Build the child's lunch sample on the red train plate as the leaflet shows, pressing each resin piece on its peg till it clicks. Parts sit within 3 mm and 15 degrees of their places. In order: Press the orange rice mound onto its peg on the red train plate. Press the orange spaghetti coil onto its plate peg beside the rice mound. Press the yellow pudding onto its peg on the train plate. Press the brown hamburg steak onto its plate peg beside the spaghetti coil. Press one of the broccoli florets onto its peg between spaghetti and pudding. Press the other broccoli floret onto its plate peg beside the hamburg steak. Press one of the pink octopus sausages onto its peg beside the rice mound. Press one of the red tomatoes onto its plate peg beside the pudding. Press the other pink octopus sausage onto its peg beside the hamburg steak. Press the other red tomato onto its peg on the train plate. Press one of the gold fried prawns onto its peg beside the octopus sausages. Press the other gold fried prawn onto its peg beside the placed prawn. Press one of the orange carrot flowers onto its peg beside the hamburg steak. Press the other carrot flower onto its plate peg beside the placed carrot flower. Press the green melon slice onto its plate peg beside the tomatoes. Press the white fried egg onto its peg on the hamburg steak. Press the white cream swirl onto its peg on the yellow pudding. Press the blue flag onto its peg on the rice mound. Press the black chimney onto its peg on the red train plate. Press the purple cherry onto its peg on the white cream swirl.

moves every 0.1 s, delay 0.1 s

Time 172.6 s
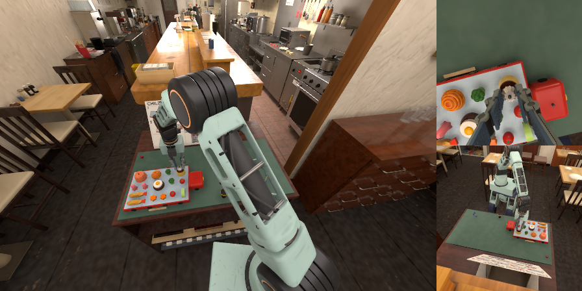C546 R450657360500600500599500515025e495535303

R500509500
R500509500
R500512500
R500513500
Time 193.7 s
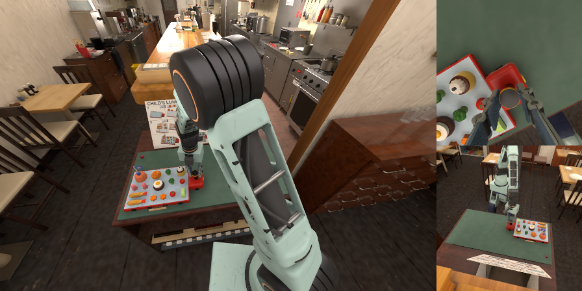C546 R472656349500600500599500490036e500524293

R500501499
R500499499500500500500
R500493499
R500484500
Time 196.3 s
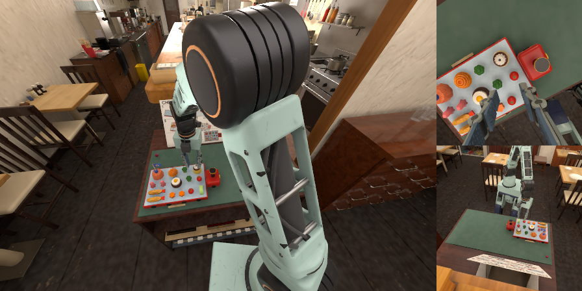C546 R472637349500600500599500490041e507517285

B490537500
B490538500
B490538500
B490538500
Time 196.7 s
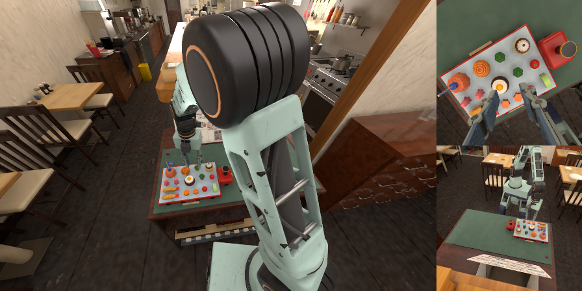C546 R472637349500600500599500490041e506517285

B490537500
B491536500
B491535500
B492533500
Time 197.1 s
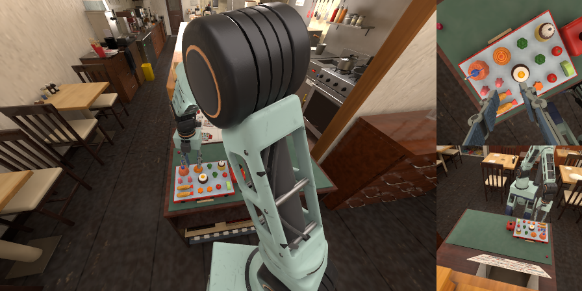C546 R472637349500600500599500490041e507517285

B492531501
B492528501
B493526500
B494523500
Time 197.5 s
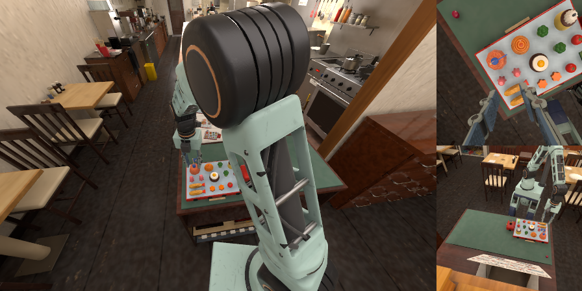C546 R472637349500600500599500490041e507517285

B495520500
B496516500
B497512500
B498508500
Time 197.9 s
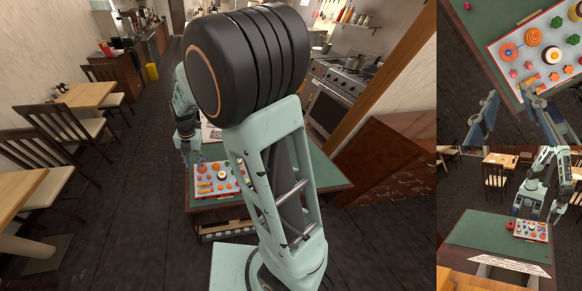C546 R472637349500600500599500490041e507517285

B499504500
hold
hold
hold
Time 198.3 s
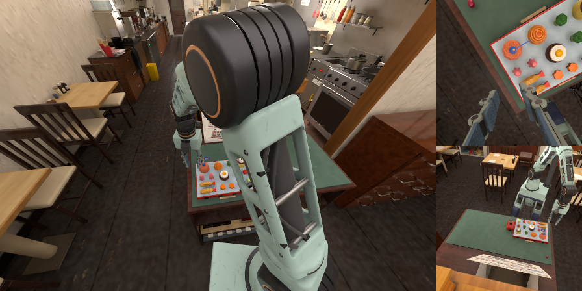C546 R472637349500600500599500490041e507517285

hold
R500494504500499500497
R499488511
R497487526500498500500
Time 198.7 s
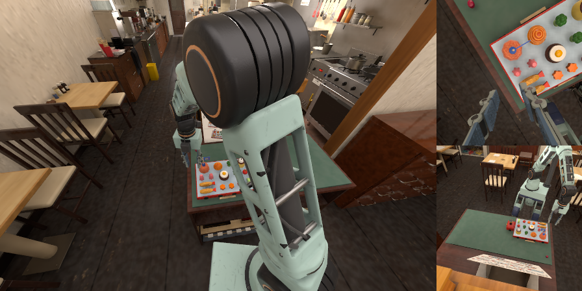C546 R472636349500600500600500490040e507517285

R496490541500496500500
R495493550500495500500
R495497552500495500500
R495500552500496500500
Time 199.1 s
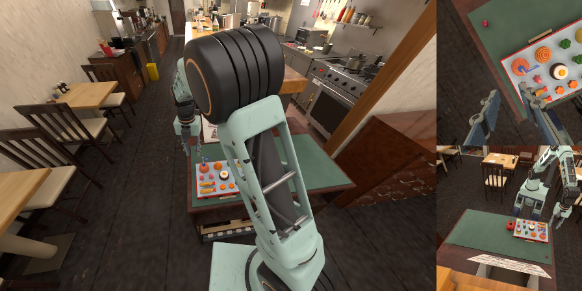C546 R470631365500600500600500495038e504523294

R495503551501496500500
R495509549501495500500
R495517545501495501500
R496527540501496501500
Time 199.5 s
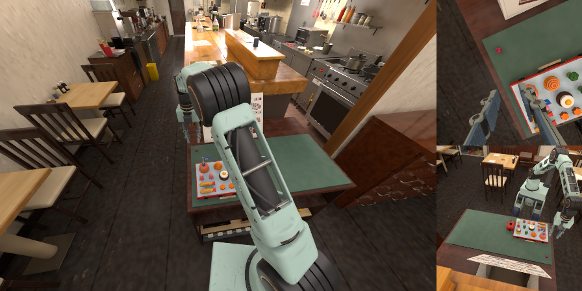C546 R468632387501600499600499502038e501538310

R496534533501496501500
R496541525501495500500
R497546519501496500500
R498546512502496501500
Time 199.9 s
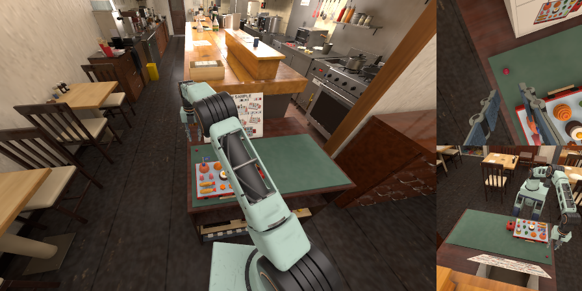C546 R467646402500600499600500509038e499557323

R499542506502496501500
R500530502
R499518501501499500500
R500507500
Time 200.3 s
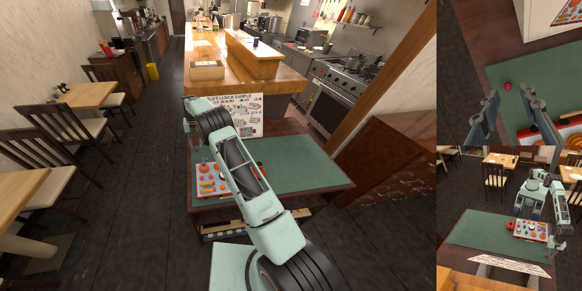C546 R466664405500600499599500514038e498568328

R500502500
R500500500
hold
R499501500
R498507500
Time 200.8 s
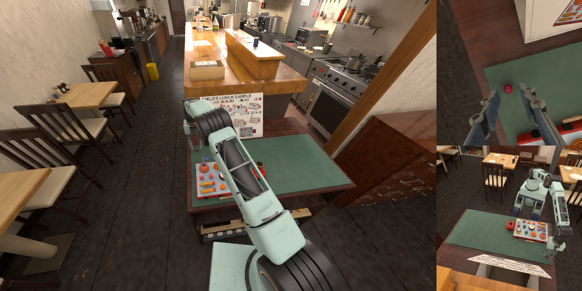C546 R466666405500600500599500514038e498568328

R498513500
R498514501
R499510501
R500506500
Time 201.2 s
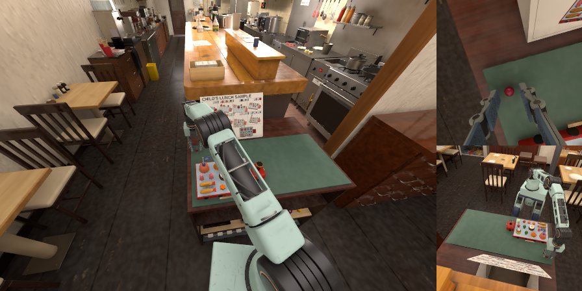C546 R466670405500600500599500514038e498571328

R500503500
R500501500
hold
hold
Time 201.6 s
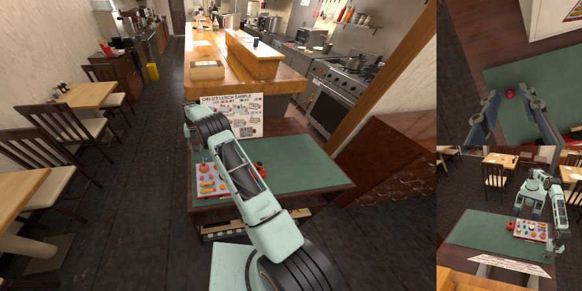C546 R466672405500600500599500514038e497572329

R500500500500500500462
hold
hold
hold
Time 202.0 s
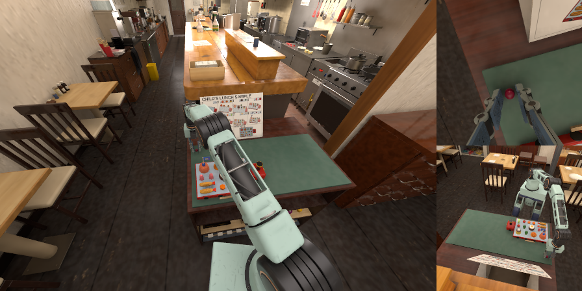C546 R466672405500600500599500514021e497572329

hold
hold
R500499500
R500493500
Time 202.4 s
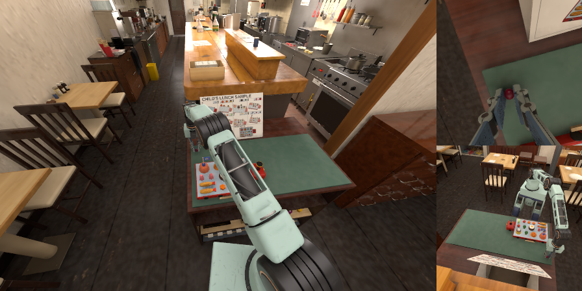C546 R466672405500600500599500514017e497572329

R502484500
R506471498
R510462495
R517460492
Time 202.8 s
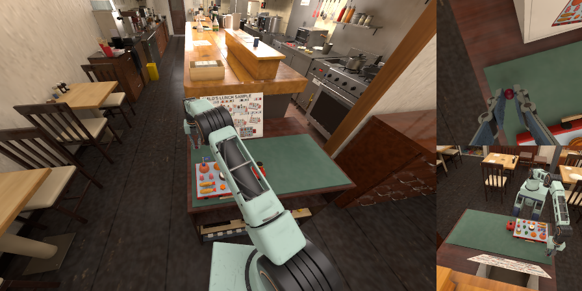C546 R467663405500600501599500514017e498567327

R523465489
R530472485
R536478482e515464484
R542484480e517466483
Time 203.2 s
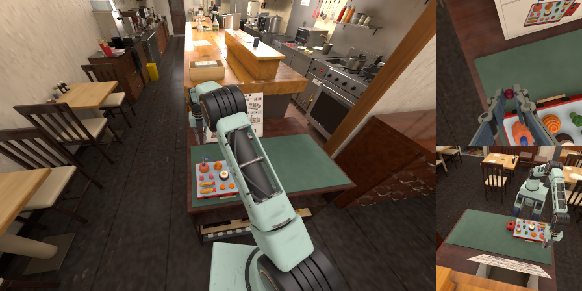C546 R478649399500600501599500515017e504550322

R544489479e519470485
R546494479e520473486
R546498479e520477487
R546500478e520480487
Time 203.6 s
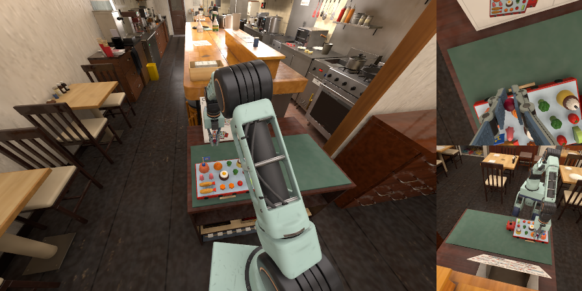C546 R498645390500600501599500514013e512536314

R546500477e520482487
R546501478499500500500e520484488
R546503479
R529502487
